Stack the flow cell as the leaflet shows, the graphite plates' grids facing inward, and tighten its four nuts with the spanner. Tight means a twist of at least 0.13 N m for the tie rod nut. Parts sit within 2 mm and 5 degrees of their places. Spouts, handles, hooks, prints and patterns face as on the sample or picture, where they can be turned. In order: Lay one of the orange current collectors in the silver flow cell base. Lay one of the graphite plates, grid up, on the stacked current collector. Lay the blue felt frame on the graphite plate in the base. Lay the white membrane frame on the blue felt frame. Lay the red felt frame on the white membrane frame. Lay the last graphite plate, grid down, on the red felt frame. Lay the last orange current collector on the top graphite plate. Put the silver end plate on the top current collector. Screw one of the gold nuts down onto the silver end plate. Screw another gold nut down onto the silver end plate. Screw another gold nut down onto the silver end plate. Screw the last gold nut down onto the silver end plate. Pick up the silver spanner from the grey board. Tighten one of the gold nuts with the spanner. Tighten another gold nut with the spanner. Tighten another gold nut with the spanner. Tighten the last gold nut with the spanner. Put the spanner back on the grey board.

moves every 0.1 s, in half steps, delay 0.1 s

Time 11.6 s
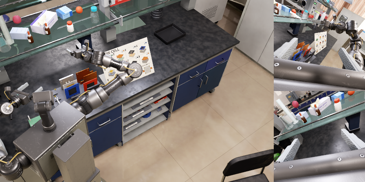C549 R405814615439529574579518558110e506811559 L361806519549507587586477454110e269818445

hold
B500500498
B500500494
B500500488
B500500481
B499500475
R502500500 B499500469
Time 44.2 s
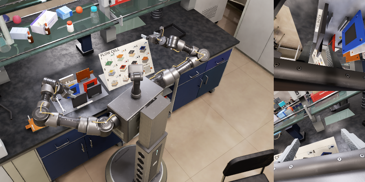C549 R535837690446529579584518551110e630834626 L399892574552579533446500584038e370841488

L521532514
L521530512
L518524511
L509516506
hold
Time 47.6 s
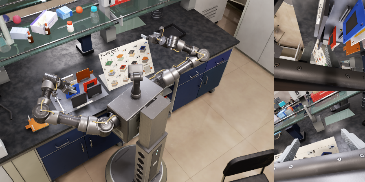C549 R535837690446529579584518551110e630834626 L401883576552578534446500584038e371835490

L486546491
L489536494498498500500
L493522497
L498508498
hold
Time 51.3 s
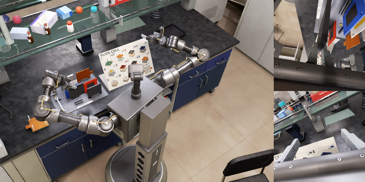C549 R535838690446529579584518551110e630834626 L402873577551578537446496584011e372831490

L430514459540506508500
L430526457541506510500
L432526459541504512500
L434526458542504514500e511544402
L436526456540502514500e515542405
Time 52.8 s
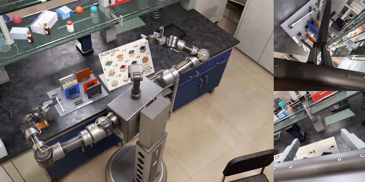C549 R535837690446529579584518551110e630834626 L357889543530530591474411538011e383860432

L450522443533490524500
L451524440533488524500
L453522440534486526500
L455524440532486526500
L466534452525490522500
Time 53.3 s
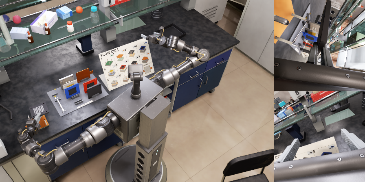C549 R535837690446529579584518551110e630834626 L345895529517508598492401510011e388864425

L479542467517494513500
L491542486509496506500
L497532496505498503500
L500518502
hold
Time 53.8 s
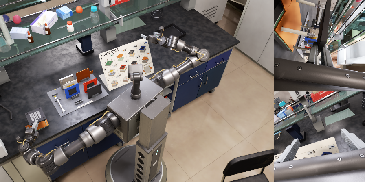C549 R535837690446529579584518551110e630834626 L341904522512500599500400500010e388870427

hold
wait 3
L500496502
hold
hold
hold
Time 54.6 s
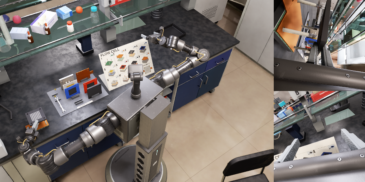C549 R535837690446529579584518551110e630834626 L341904523512500599500400500010e387871427

L500502500
L500508500
L500512500
L502514500
L502512500
L502512500
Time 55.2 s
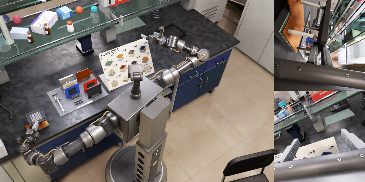C549 R535837690446529579584518551110e630834626 L341907523512500599500400500010e387872428

L500512500
L500512500
L500512502
L500512502
hold
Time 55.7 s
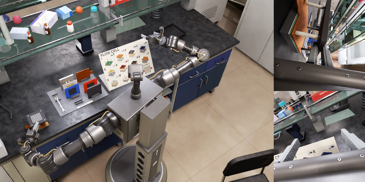C549 R535837690446529579584518551110e630834626 L341910523512500599500400500010e387874429

hold
hold
L500496500496500499510
L500496500493500497509
L500494500493500495500
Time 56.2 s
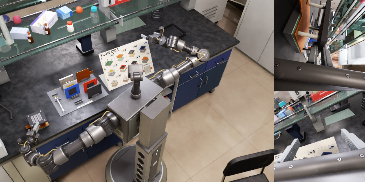C549 R535837690446529579584518551110e630834626 L341911523512502599500400502010e386874430

L502498502493500493500
L502502500488500492500
L504506497482500489504
L502512498477500486500
L502516498474500485500
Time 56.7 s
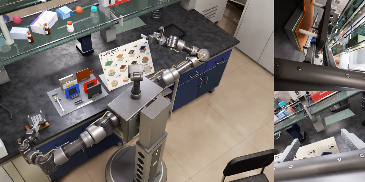C549 R535837690446529579584518551110e630834626 L341911523513511599493401512022e387870427

L502516498472500483500
L501514496470500484500
L503512495470500484500
L503514495473500485500
L503514495477500486500
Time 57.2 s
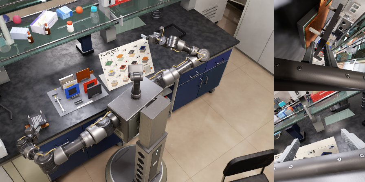C549 R535837690446529579584518551110e630834626 L341915522515532594480408535025e387865426

L503512493484502491500
L505510493
L506512491498500498500
L506512491
L507510486
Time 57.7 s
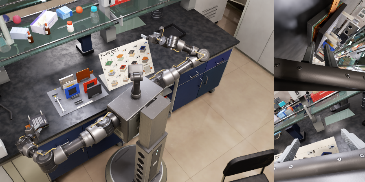C549 R535837690446529579584518551110e630834626 L342918520518540590475413543025e387864427

L511504482
L512496479
L509494486
hold
L502500500
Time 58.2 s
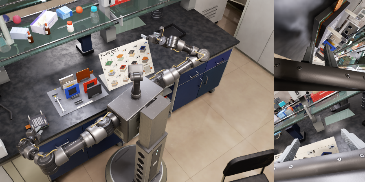C549 R535837689446529579584518551110e630834626 L345918517518539590475413543025e389863424

hold
hold
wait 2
L498500498
hold
hold
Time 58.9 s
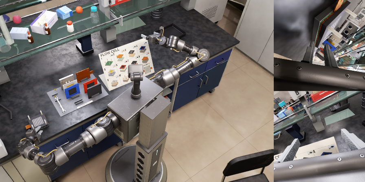C549 R535837690446529579584518551110e630834626 L345919516518539590475413543025e389863424

hold
L505480495
L509460496498500498506
L515438511490502492500
L524432536482504483500
L530428559475504478500
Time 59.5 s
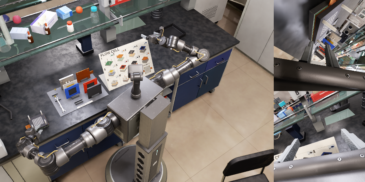C549 R535837689446529579584518551110e630834626 L346912516518541589473415545031e391861422

L535432574471504475500
L537446580468502474500
L537462584466502474500
L540476586464500475500
L541482590465500477500
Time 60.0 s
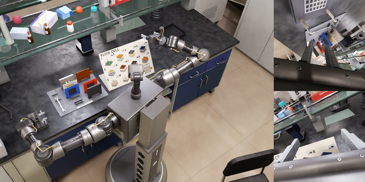C549 R535837689446529579584518551110e630834626 L354898533530556577459435563031e381858435

L542484598465498477500e456468615
L545484601465498478500
L545482603463498481500
L546480605464498483500e476454642
L546480607466498484500e490440641
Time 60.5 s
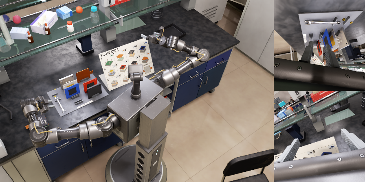C549 R535837690446529579584518551110e630834626 L364894557541570559448465578031e371850463

L547480609471496486500e504434640
L546480607473496487500e516438638
L544480607473496489500e527442642
L542490598478496492500e532458628
L542498585483498495500
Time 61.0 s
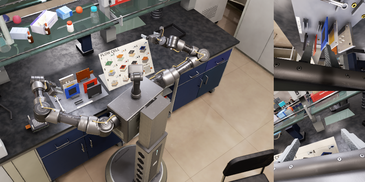C549 R535837690446529579584518551110e630834626 L375889583549577541443492582031e372836498

L534514558491498498500
L525520534
L513520512
hold
L500502500500500500500
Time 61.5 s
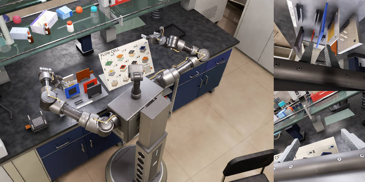C549 R535837690446529579584518551110e630834626 L383891596550579535442500582031e376835513

hold
hold
L507512505
L514526509
L521534512
